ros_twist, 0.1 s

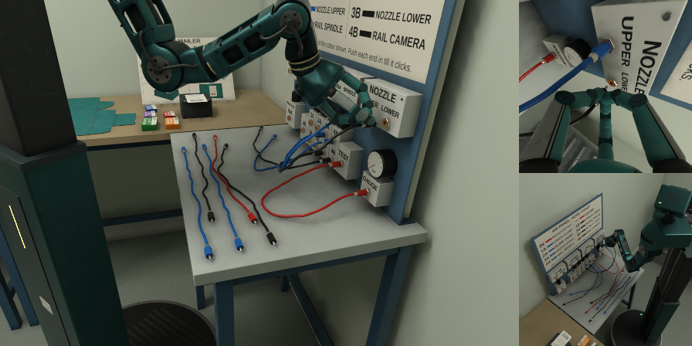R 305 -496 235, 36 -76 -55, -15 -62 77, 0, tips 0 -11 150, 0 0 145, -10 6 151. Base. Camera -360 -697 444, 73 50 -46, 57 -82 2

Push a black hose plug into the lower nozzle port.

twist: {linear: {x: 0.037, y: -0.027, z: 0.002}, angular: {x: -0.09, y: -0.08, z: -0.43}}
gripper: {position: 0.033}
thumb: {thumb_x: 0.000, thumb_y: 0.000, thumb_z: 0.000}
index: {index_x: 0.000, index_y: 0.000, index_z: 0.000}
middle: {middle_x: 0.000, middle_y: 0.000, middle_z: 0.000}
cmd_vel: {linear: {x: 0.000, y: 0.000}, angular: {z: 0.00}}
